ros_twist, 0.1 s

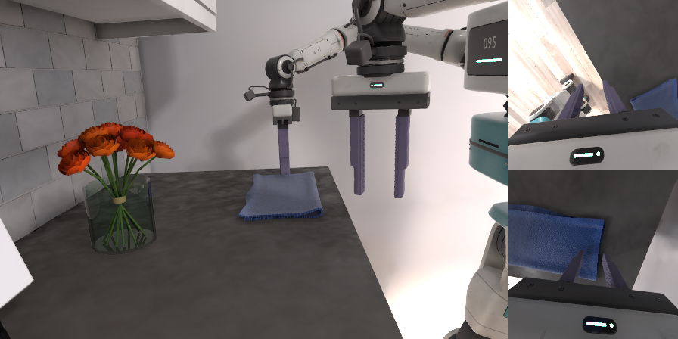R 546 -218 31, -1 7 -100, 1 -100 -7, 46. L 400 232 101, 0 0 -100, 93 -38 0, 46. Camera 530 831 276, 9 -97 -23, -100 -8 -6

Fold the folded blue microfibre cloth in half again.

right_twist: {linear: {x: -0.002, y: -0.003, z: -0.064}, angular: {x: -0.01, y: 0.02, z: -0.08}}
right_gripper: {position: 0.046}
left_twist: {linear: {x: 0.000, y: 0.000, z: 0.000}, angular: {x: 0.00, y: 0.00, z: 0.00}}
left_gripper: {position: 0.046}
